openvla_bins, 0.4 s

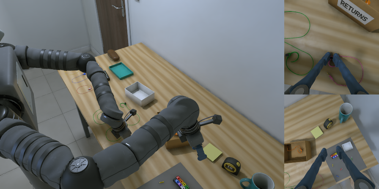R 212 212 827, 37 66 66, 23 62 -75, 34. L -56 239 1117, 29 60 74, 59 50 -63, 10. Camera 917, -4 -77 -64

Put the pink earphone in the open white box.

128 128 128 128 128 128 70 119 85 89 128 128 128 0
